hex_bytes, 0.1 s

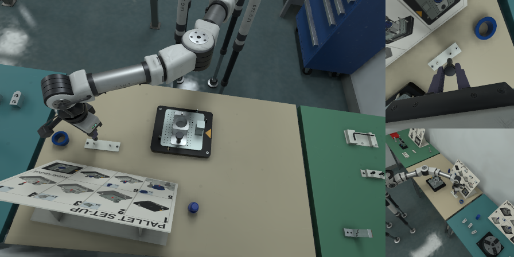R -255 677 283, 0 100 0, -87 0 49, 25. Base. Camera 777, 10 90 42, 99 -11 0

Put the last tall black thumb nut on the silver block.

7777A97D38007F9718FF5800800800
